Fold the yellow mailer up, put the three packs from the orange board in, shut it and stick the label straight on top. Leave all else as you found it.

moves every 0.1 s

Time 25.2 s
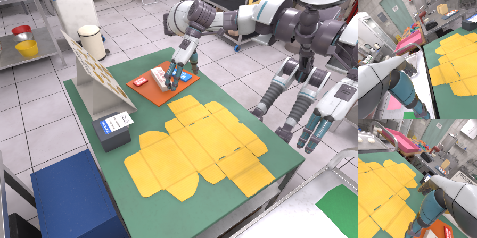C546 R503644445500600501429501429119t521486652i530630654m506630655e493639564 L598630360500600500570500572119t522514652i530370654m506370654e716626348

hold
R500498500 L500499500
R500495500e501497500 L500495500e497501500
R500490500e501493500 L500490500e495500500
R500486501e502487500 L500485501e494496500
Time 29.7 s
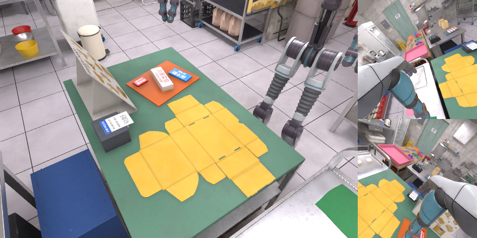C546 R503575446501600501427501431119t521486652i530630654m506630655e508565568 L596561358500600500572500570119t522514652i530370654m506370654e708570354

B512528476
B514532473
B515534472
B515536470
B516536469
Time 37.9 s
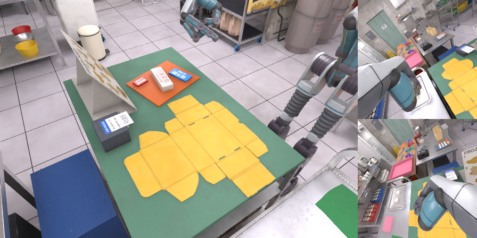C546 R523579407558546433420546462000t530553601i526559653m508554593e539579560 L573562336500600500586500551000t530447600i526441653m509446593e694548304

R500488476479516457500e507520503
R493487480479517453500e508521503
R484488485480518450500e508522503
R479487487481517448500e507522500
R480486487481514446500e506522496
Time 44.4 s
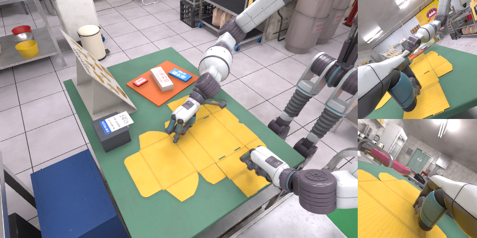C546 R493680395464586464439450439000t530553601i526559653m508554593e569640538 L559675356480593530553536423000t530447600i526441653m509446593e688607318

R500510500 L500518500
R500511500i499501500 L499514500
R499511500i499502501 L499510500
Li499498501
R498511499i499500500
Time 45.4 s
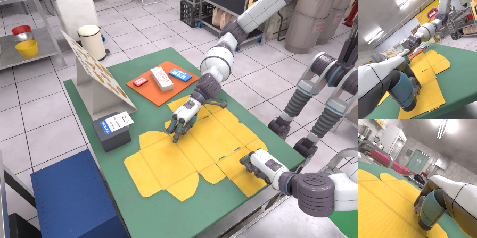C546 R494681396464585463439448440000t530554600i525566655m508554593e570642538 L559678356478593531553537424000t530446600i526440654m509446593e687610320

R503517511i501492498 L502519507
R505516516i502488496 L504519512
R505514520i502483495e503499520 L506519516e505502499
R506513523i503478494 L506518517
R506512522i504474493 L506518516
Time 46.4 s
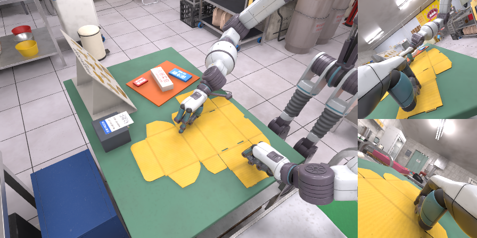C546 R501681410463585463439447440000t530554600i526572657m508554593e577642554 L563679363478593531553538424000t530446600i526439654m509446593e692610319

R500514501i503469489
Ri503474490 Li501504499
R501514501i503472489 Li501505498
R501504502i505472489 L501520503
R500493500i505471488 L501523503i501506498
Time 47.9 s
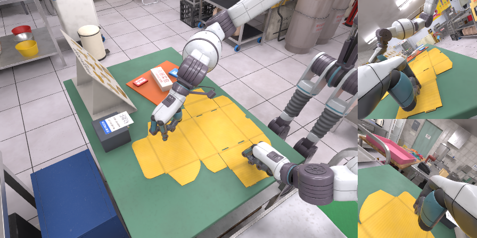C546 R483661383487598488425482436000t530553600i526558653m508554593e548621515 L563679364478592531553538424000t530446600i526439654m509446593e692610319

R498504500
hold
hold
hold
R498505498
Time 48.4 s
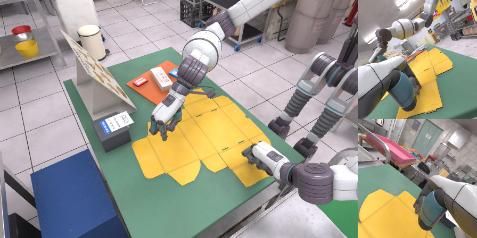C546 R483661384487598489425483436000t530554600i526560654m508554593e548621515 L563679364478592531553538424000t530446600i526440654m509446593e692610319

R498506497
R497508497
Li501508497
hold
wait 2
Rt500501506i498510502
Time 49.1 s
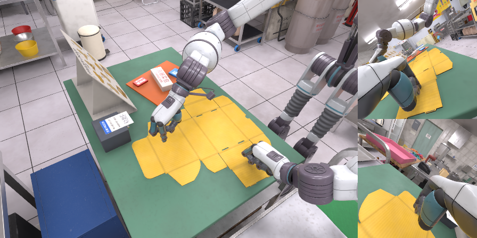C546 R483662383487598489425482436000t530554600i526560654m508554593e548621514 L563679364478592531553538424000t530446600i526440654m509446593e692610319

Rt497490535i496530505
Rt494461553i496553503
Rt492438543i497553499
Rt494443518 Li501509497
Rt498471502i500515497
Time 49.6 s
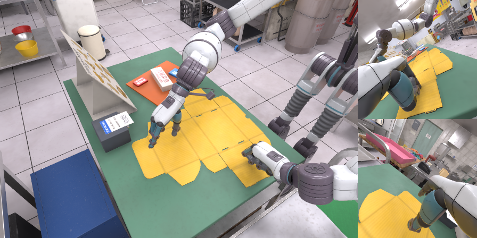C546 R483662383487598489425482436066t522500654i522618656m508554593e548621514 L563679364478592531553538424000t530446600i526440654m509446593e692610319

Rt500488498i500511497
Rt500494499 Li501507498
hold
hold
R497504497t500508501i500496501 Li501509497
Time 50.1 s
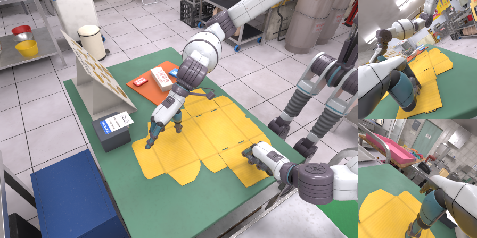C546 R483662383487598489425482436084t521486652i522629653m508554593e548621514 L563679364478593531553538424000t530446600i526440654m509446593e692610319

R495505495501501498500t500512501i500492501
R494505493t500514501i500490501
R493505491502501498500t500512500i500492499
R491506490503501497500t500511500i500494499
R490506488503501496500t500510500i500493499
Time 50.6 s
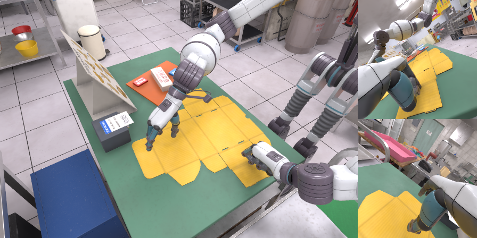C546 R480663381490599491424487437058t522505653i522613655m508554593e548620509 L563679364478593531553538424000t530447600i526440653m509446593e691610319

R489507487503501496500t500510496i500492500
R488508486504501496500t501511488i500490496 Li501508497
R487507485504501496500t502510484i501490490
R486507484504501496500t502507485i502490485e497486472 Li501507497
R487508484504502495500t501506491i502491485
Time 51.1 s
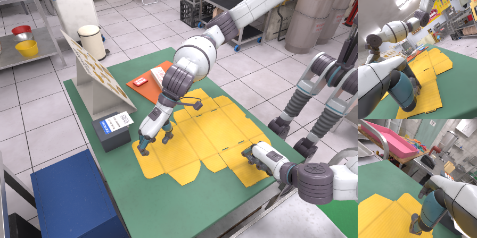C546 R475666374498600497422497438034t524522638i523597645m508554593e546615496 L563679364478593531553538424000t530447600i526441653m509446593e691610319

R486507484504502496500t500508495i502491490
R487509485504501496500t500504498i500500501
R487510485504501496500t500508497i500496501m500500497
R488510486503501497500t500498500i500498499m500500499
R489513487503501497500t500500501i500498496
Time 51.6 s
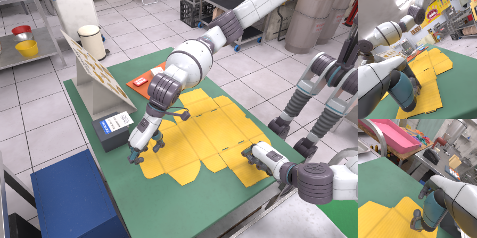C546 R469668368505600503420506440022t524530632i524590638m508554592e547607479 L563679364478593531553538424000t530447600i526441653m509446593e691610319

R489515490502501498500t500500501i500500498m500500502 Li501506498
R490516491501501499500t500501500i500498499m500500501
R492516493501501499500t501505498i501491497m500500498 Li501505498
R494516494t501500500i500499500m501500500 Li501505498
R494514496t500502500i500498500 Li501504498
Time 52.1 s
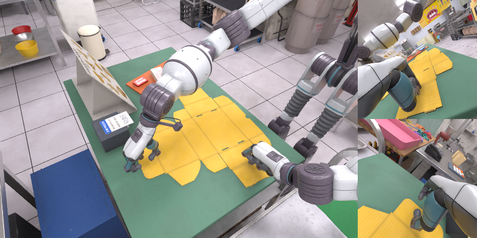C546 R465675364509599506420511441017t524531632i526584634m508554592e550603467 L563679364478593531553538424000t530447600i526440653m509446593e692610319

R496512497t500498501i500503501m500500501
R496510498
R497509498 Li500502499
hold
Li500501499
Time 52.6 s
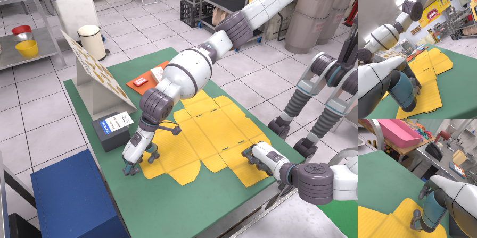C546 R464679364509599506420510441020t524530633i526586635m508554593e551603464 L563679364478593531553538424000t530447600i526440653m509446593e692610319

Li500501499
Li500500499
hold
Li500499500
R498503498
R497502499 Li500498500
hold
R498503499 Li499497500
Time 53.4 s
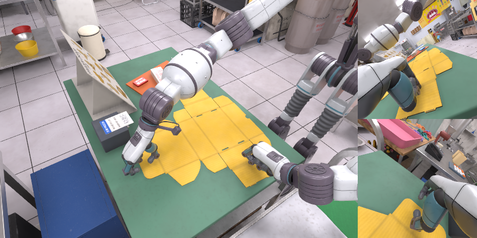C546 R464678364509599506420510441020t524530633i526586635m508554593e551603464 L563679364478593531553538424000t530447600i526439654m509446593e692610319

hold
Li499497501
R496505501 Li499496501
R493508506500501500500
R492512508500502500500
R494515505 Li500499500
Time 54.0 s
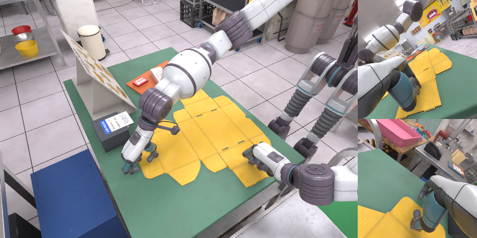C546 R463680366508600505419510442020t524530633i526586635m508554593e551604465 L563679363478593531553538424000t530446600i525438654m509446593e692610319

R497515501
R499514499
R501511499
R505509502i499501501 Li499497500
R508508505
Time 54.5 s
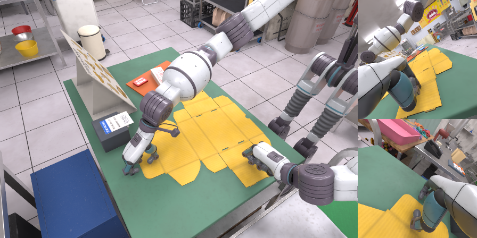C546 R463683367508600505419509442020t524530633i526586634m508554593e552605465 L563679364478593531553538424000t530446600i526439654m509446593e692610320

R510508506 Li499496500
R507508505i500500502
Ri500499502
Li499496501
R501510501i500495501
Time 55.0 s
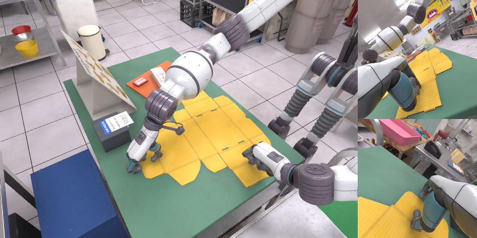C546 R466683368507600504419508443022t524530633i525590635m508554593e551609471 L563679364478593531553538424000t530446600i525438654m509446593e692610319

Li499495501
R500507501502500498500i501494501
R500501501i501493501
R500495501i501492500e494496505
R500488501
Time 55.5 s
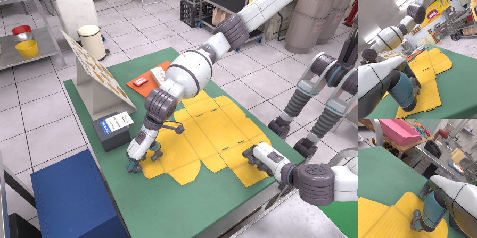C546 R466682369508600505418510443023t524529633i524591638m508554593e550609472 L563679363478592531553538424000t530446600i525438654m509446593e692610319

R501478500i502491498 L500522503
R504473501i502491497
R507471503i502490496
R509469503 Li499494501
R512467505i502489495
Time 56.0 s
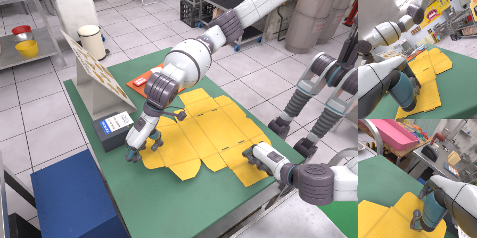C546 R468666370508600505418509443022t524529633i524590637m508554593e546606479 L563679364478593531553538424000t530446600i525438654m509446593e692610319

R516464507i502489495
R520463510i502490496e490495525 Li499494501
R525463511e490495526 Li499494501
R529466513
R532469515 Li499494501
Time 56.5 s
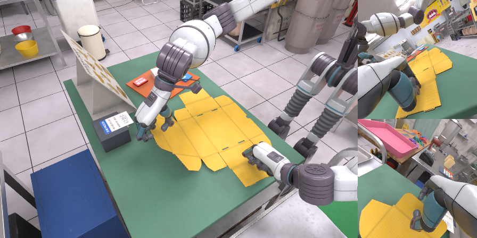C546 R480645375508600505418509443018t524530633i526582633m508554593e541605492 L563679364478593531553538424000t530446600i525438654m509446593e692610319

R534472517i500498500
R536475518i500500501 Li499494501
R538479520i499502502e497502524
R540483521i499502502e498502524 Li499494501
R542488522i499503501e499504523
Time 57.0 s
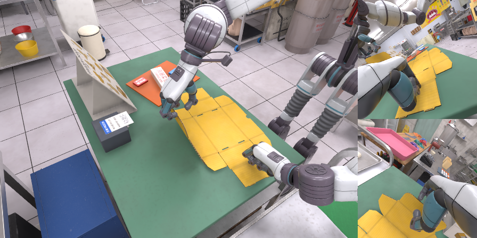C546 R500631385507600505419509443018t524529633i526583634m508554593e540606505 L563679363478593531553538424000t530446600i525437654m509446593e692610319

R543493522e501507522
R540489521i500502500e500504518
R534475517501500499500
R524466512i500501500
R514469507
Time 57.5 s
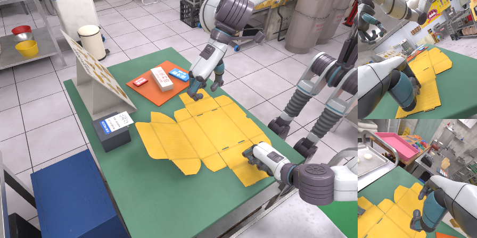C546 R520619394507600505418508443020t524529633i525586635m508554593e539606513 L563679364478593531553538424000t530446600i525437654m509446593e692610319

R506480503
hold
R498501499
hold
hold
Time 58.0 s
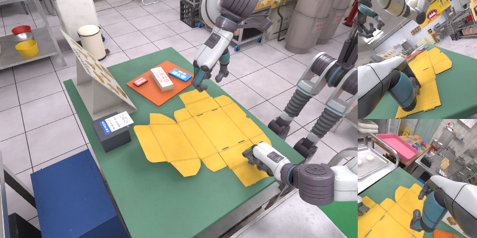C546 R522613395508600505419510443020t524529633i525586635m508554593e538604512 L563679364478593531553538424000t530446600i525437654m509446593e692610319

hold
hold
R497502498
hold
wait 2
R494503510499500497500t500497500i500504500
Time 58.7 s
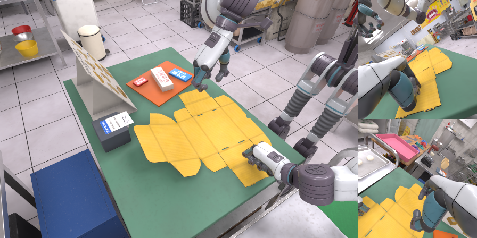C546 R522613395508600506419510443020t524529633i525586635m508554593e538604512 L563679364478593531553538424000t530446600i525437654m509446593e692610319

R490503524497500494500t500493502i499507502
R485503540494500492500t496490508i498509507
R483504550493500490500t495489513i497509511e507506560
R483504555492500488500t498491515i497511516
R483504554492500487500t501492512i499505512
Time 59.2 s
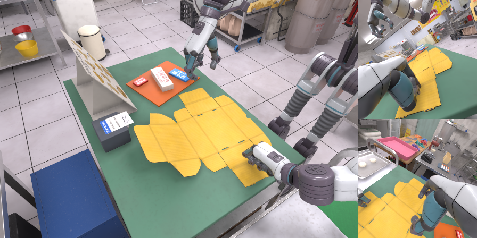C546 R518613416522598495420515441041t520516646i522600648m508554593e542607536 L563679364478593531553538424000t530446600i525437654m509446593e692610319

R482507553492500486500t503496507i500501506 Li499494501
R479509552491500486500i500502502
R476515546491501484500
R474522538491502483500t500498500
R473529527492503482500t499498500
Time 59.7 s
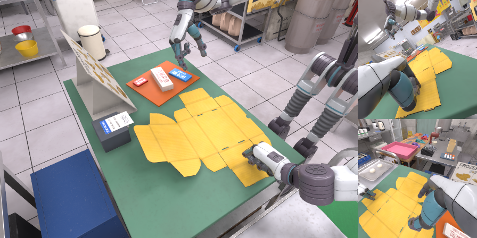C546 R510618441545587479425524439047t523512653i521606655m508554593e552609563 L563679364478593531553538424000t530446600i525437654m509446593e692610319

R473532519493504482500t498498500
R473534515493504482500
R473535514493503482500
R473535515492504483500
R474535514493504483500
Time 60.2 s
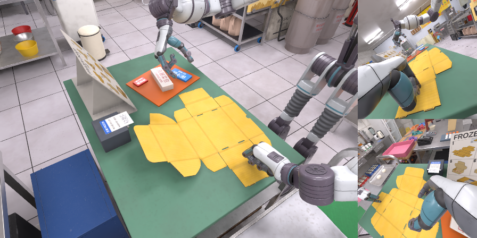C546 R500631449566567465430537438049t521510653i521606655m508554593e558616565 L563679363478593531553538424000t530446600i525437655m509446593e692610319

R474538513493504483500
R475541511493503484500 Li499495501
R478548504495503488500
R483551497498502492500
R489545492
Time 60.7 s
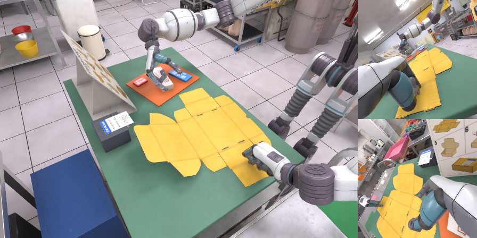C546 R489651455578543454437546437049t521510653i521606655m508554593e560625555 L563679364478593531553538424000t530446600i525437654m509446593e692610319

R493533491500500499500
R496519494
hold
hold
hold
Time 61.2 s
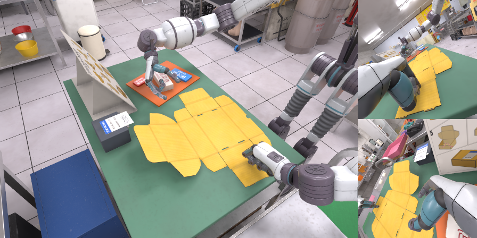C546 R487662453578541453438547437049t521510653i521606655m508554593e559627551 L563679364478593531553538424000t530446600i525437654m509446593e692610319

R490510491
R481517482501501500500
R474524472
R473527467500501500500
R486523465
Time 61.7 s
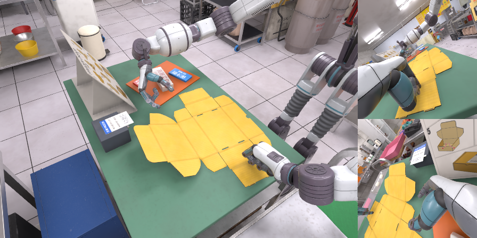C546 R479669444578540452438547437049t521510653i521606655m508554593e554625535 L563679364478593531553538424000t530446600i525437654m509446593e692610319

R501515467
R512508473e505507496
R517505478e508509506
R520504482
R522503485
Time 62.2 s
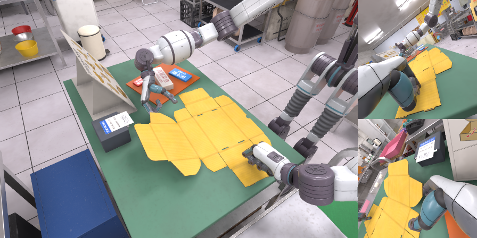C546 R485673430578541452437547438049t521510653i521606655m508554593e555629531 L563679364478593531553538424000t530446600i525437654m509446593e692610319

R522501489
R521501494
R518496497
R513490499
R510484501
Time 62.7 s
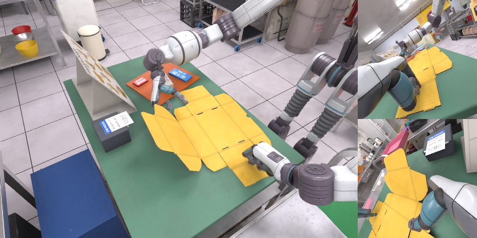C546 R495670427577541452437547438050t521510653i521607655m508554593e561633538 L563679364478592531553538424000t530446600i525437654m509446593e692610319

R509480504
R513477506
R516477508500500500500i500497500
R518480510499498502500
R521486511497496505500i500495500m500500501
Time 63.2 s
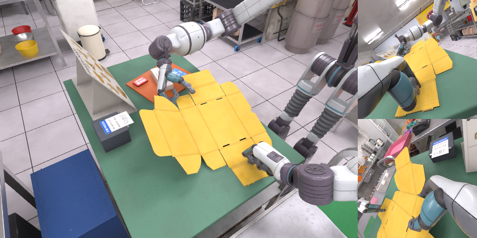C546 R503658431576543452436545438051t521510653i521609654m508554592e564632549 L563679364478592531553538424000t530446600i525436655m509446593e692610319

R522493510495493509500i501494500
R522499509493491512500i501493500
R520504508491490514500i502494500 Li500498500
R520508508491490515500i502494500 Li500500499
R519511508491490515500
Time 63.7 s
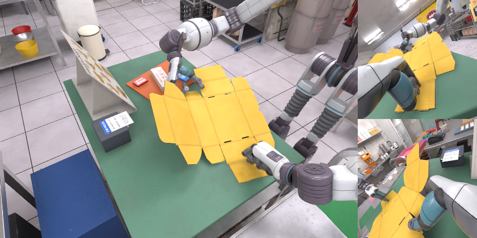C546 R514657438570556456437522426050t522510653i520606654m508554593e572635560 L563679365478592532552538424000t530446600i525433656m509446593e692611320

R518512507492489514500i502495501
R514513504494486513500m500501501 Li500502499
R511514502497484513500 Li500503499
R510515501498482512500i503496501 Li500504498
R509515501498482512500t499501500
